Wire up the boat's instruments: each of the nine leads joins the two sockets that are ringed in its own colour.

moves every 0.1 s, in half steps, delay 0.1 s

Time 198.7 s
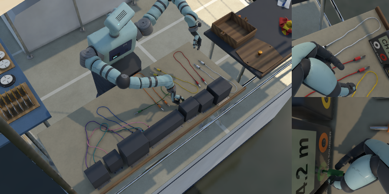C557 R550897492589537474458588478007t512526604i513555605m505537553e453840497 L574853574481550415435429473018t513482604i513439605m505464562e531817670

R495498504500498500500m500498504
R490500514498494499500m500500505
R486500521494490495500
R484500524494488495500t501499500
R487502519497490497500m500500502
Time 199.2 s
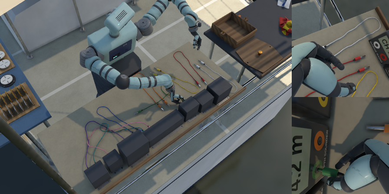C557 R548897494591535477460588474009t512524605i513556606m505536560e451840495 L574853574481550415435429473018t513482604i513439605m505464562e531817670

Rt500499500m500500502
hold
R496496501t500503500i500497500m500501501
Rt500506500i500494500
R496496501
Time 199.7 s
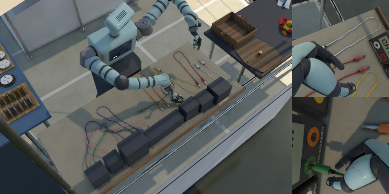C557 R547898497592533481462588472008t513524605i513554606m505536562e450840494 L574853574481550415435429473018t513482604i513439605m505464562e531817670

Rt500506500i501494500
Rt500506500i501494500
Rt500506500i501494500
Rt500506499i501494499
Rt500504499
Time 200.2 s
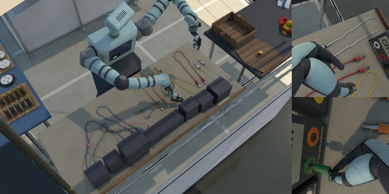C557 R547898497592533481462588472000t513532605i514547606m505537562e450839494 L574853574481550415435429473018t513482604i513439605m505464562e531817670

Rt500509497i501490497m500500498
Rt501513495i502487495m500500497
Ri502487495
Ri502487495m500500497
hold
Rm500500497
Rt501513496
R501496496m500500497
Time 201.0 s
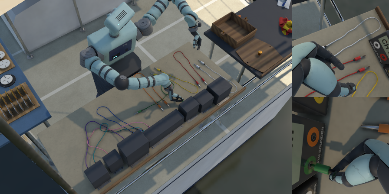C557 R547898497592534481462588472000t513533605i514546606m505537557e450839494 L574853574481550415435429473018t513482604i513439605m505464562e531817670

R505496490
R508496485i503486495m500500498
R509496483
R511498480m500501498
R514498477
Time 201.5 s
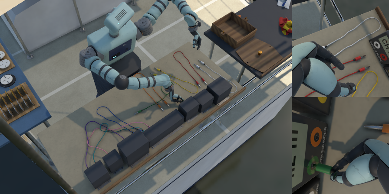C557 R548898496592534481462588472000t511534605i516546606m505537554e451840494 L574853574481550415435429473018t513482604i513439605m505464562e531817670

R514496477
R512496478
R509494481
hold
R503496489t503507497i499490496m500500501
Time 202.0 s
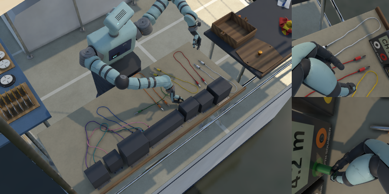C557 R549898494592534481462588472000t510534605i516546606m505538553e451841495 L574853575481550415435429473018t513482604i513439605m505464562e531817670

R497496497t502495500i498502499m500499506
R496496499t502486500i498513499
R496496501t503485500i498515499m500500505
R495494504t502488499i498515499m500500502
R494494506t501495500i499506500m500500502
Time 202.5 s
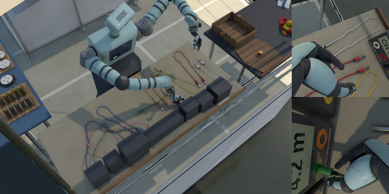C557 R549898494592534481462588472014t513521605i513557605m505537559e451841495 L574853573481550415435429473018t513482604i513439605m505464562e531817670

R494496506m500500502
R493496504m500500503
R483492507i500499500m500500502
R471484513
R460468519
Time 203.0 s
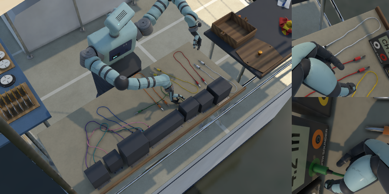C557 R547897496592533481462588472018t513518605i513561605m505537562e450840494 L574853574481550415435429473018t513482604i513439605m505464562e531817670

R453452523
R453442525
R460436525
R476456516
R492482507
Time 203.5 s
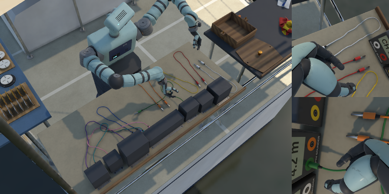C557 R536884501592533481463588471018t513518605i513561605m505537562e444828488 L574853574481550415435429473018t513482604i513439605m505464562e531817670

hold
hold
hold
B498494500
B493482500
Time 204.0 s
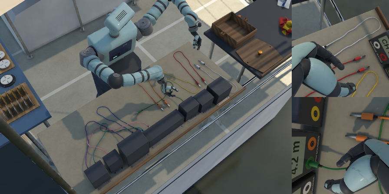C557 R536884502592534481462588472018t513518605i513561605m505537562e443827488 L574853574481550415435429473018t513482604i513439605m505464562e531817670

B488469499
B484458499
B482450499
B480446498
B479445498
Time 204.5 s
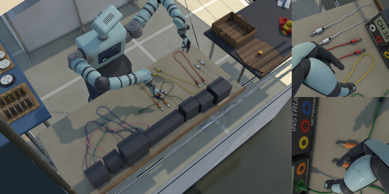C557 R513883495592533481462588472018t513518605i513561605m505537562e424826482 L551852567481550416435429473018t513482604i513439605m505464562e512817665

B480447499
B482453499
B485462499
R501498502 B490473499
B495486499
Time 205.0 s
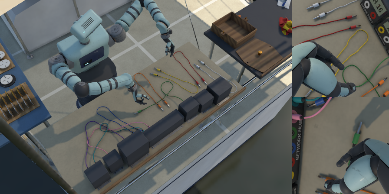C557 R486883487592533480462588472018t513518605i513561605m505537562e396827474 L525852558481550416434429473018t513482604i513439605m505464562e485817656

R507500502
hold
hold
hold
hold
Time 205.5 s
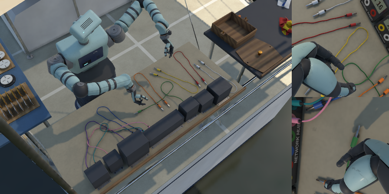C557 R486884486592534480462588472018t513518605i513561605m505537562e392827473 L525854558480550416435429474018t513482604i513439605m505464562e482817655

hold
hold
hold
hold
R491492499 L495496497499502498500
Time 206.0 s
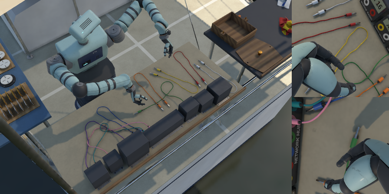C557 R485883486592534480462588472018t513518605i513561605m505537562e392827473 L524853558480550416435429473018t513482604i513439605m505464562e481817655

R465468488499498502500 L486492481502514493500
R438442475497494503500 L478490461504526486500
R424436469495494506500 L472492450505530484500
R419442466495494506500 L471494446505530482500
R416448465495494506500 L471496446503530482500
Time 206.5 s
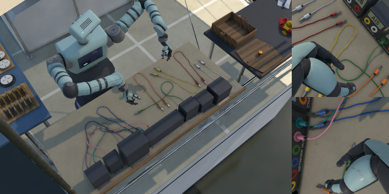C557 R471872481592536482460586468018t513518605i513561605m505537562e382818467 L519852549470555422424437485018t513482604i513439605m505464562e486816651

R412454464497496505500 L470498442501530483500
R410460465497496505500 L469500440499530484500
R409464463495494506500 L469504439499530484500
R407468462495494506500 L468506437497532482500
R405472462497496505500 L465510435497532482500
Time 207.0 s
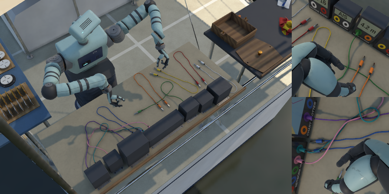C557 R448862471591539486459583463018t513518605i513561605m505537562e356809460 L511854533458562433414451509018t513482604i513439605m505464562e495816640

R405476462497496505500e394490503 L465514435497530484500
R405478462495496506500e395492511 L465518435495530485500
R404480460495496506500e390500517 L466522437493530483500
R404482460497494503500e391510525 L466526437493530483500
R405484462497494503500e393514533 L465532440491530484500e523512439
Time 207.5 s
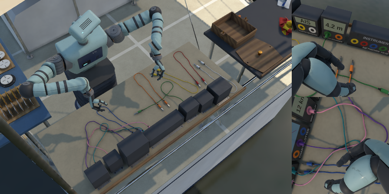C557 R422856460590542488457580458018t513518605i513561605m505537562e326807462 L502860515450566445414465537018t513482604i513439605m505464562e504818624

R405488462495496506500e397518538 L465538440491530484500
R405488462495496506500e405524544 L468542443491530486500
R405490462497496505500e413522552 L468548445490530486500
R405492462497496505500 L470556449488530487500
R407492462495496504500 L469562453488530487500
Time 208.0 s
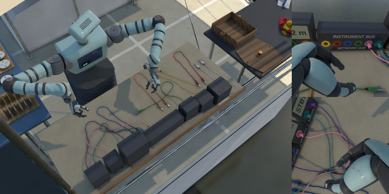C557 R396854449589545491456577454018t513518605i513561605m505537562e297813474 L493873499444570455425481563018t513482604i513439605m505464562e510823608

R407494462495496504500 L469568455486530488500
R407494464495494506500 L471574459486528490500
R407494464495494506500 L475582466486528490500
R407496462495496504500 L479580473487526491500
R407496462495496504500 L487548485492516494500
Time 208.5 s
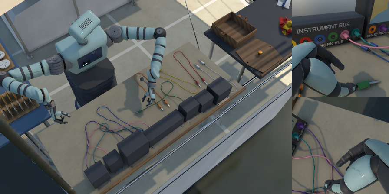C557 R370853438588548494456574448018t513518605i513561605m505537562e280820491 L485894487440571463445497584018t513482604i513439605m505464562e512836593

R412496466495494506500e478518536 L495514497
R444496482
hold
R501498502498500501500
hold
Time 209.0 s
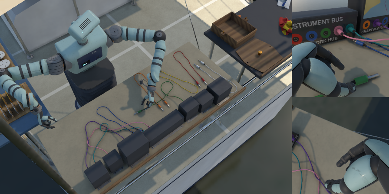C557 R355853432587550495456571445018t513518605i513561605m505537562e274824500 L483898486440571464449500586018t513482604i513439605m505464562e511840589

hold
L499496502498500501500
hold
R501496504
R504496505
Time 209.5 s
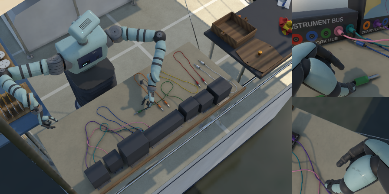C557 R355853432587550495456571445018t513518605i513561605m505537562e274824500 L484898486439571464449500586018t513482604i513439605m505464562e512841589

hold
hold
hold
L486512494500502500500t500495500i500504500
L473526485501504502500
L474528485501504502500i500504500
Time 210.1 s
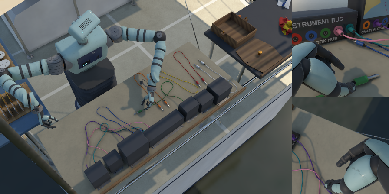C557 R355853433587550495456571445018t513518605i513561605m505537562e274824500 L482899485439571464449500586017t513481604i513440605m505464562e511842588

L480520489t500499500
L483516493t500497499i500504499m500500499
L484512495t500499500i500501500m500499500
L491506499t500499500i500502500
L496500501498500501500t500496499i500505499m500500499
